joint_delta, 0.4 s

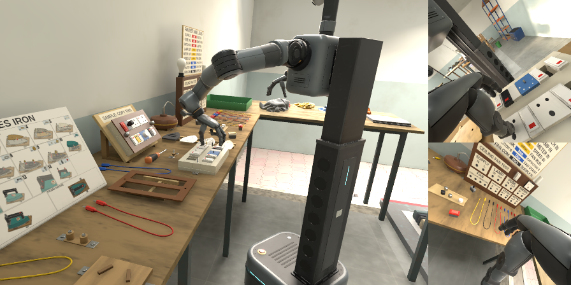R joints 8 40 0 121 45 -84 5, 538 -306 231, -1 0 -100, 94 34 -1, 96, tips 17 -13 122, 29 106 123, 6 107 125, -18 107 121. L joints -1 82 -27 106 110 -92 -127, 284 405 71, -10 -7 -99, 77 63 -12, 71, tips 18 -4 123, 28 -91 125, 6 -91 125, -13 -40 67. Torso joints 761. Base. Camera -713 1159 463, 76 -58 -30, -60 -80 6

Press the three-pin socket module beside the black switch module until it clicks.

R498501504502503499499500t500500500i500500500m500500500r500500500 L491538533523560476506504t497504500i500500500m500500500r500500500 B500500500
